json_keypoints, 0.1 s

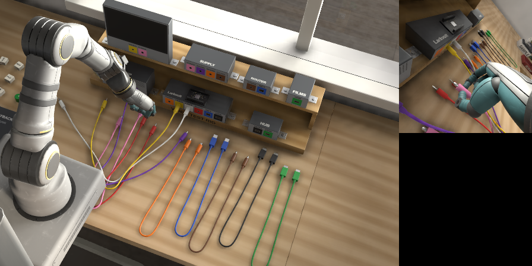R 429 -75 846, 5 14 -99, 1 -99 -14, 0, tips 15 29 90, 16 46 92, 6 37 53. Base. Camera -400 -547 2160, 53 19 -83, 39 -92 4
{"arm": {"points": [423.0, -92.0, 965.0, 428.6, -64.6, 847.9, 428.9, -84.9, 844.9], "thumb": [15.2, 28.7, 90.1], "index": [15.8, 46.4, 92.1], "middle": [5.6, 37.3, 52.8]}, "base": [0.0, 0.0, 0.000]}

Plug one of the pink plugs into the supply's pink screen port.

{"arm": {"points": [443.7, -138.6, 1002.6, 448.4, -104.7, 887.1, 449.1, -124.7, 883.1], "thumb": [17.1, 47.6, 78.1], "index": [19.6, 27.3, 77.7], "middle": [5.6, 36.9, 53.0]}, "base": [0.1, 0.1, 0.000]}
